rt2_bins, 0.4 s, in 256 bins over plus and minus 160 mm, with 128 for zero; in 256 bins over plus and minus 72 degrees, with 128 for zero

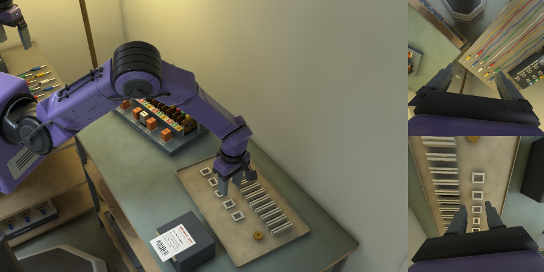R 302 -616 81, 0 1 -100, -90 43 0, 42. L 443 217 266, 0 0 -100, 0 100 0, 94. Base. Camera -434 -858 1018, 66 29 -69, 40 -91 0

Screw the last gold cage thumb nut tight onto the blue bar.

0 88 71 116 128 128 114 141 128 128 128 128 128 128 0 128 128 128
